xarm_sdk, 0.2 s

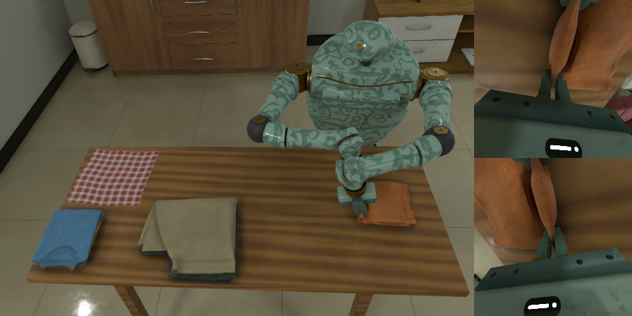R 487 17 784, 5 29 -96, 10 -95 -28, 8. L 598 26 783, -4 28 -96, -8 96 28, 9. Base. Camera 1421 -144 1827, -68 -19 -70, -21 98 -7
right.set_servo_cartesian([487.3, 17.4, 783.7, -163.7, -4.2, 4.8])
right.set_gripper_position(65)
left.set_servo_cartesian([597.9, 26.1, 782.8, 163.8, -1.0, -175.2])
left.set_gripper_position(67)
base.move(0.0, 0.0, 0.0)

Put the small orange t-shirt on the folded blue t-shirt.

right.set_servo_cartesian([487.6, 19.7, 796.7, -161.8, -4.2, 5.0])
right.set_gripper_position(48)
left.set_servo_cartesian([598.2, 28.1, 796.8, 161.7, -1.2, -175.2])
left.set_gripper_position(35)
base.move(0.0, 0.2, 0.0)
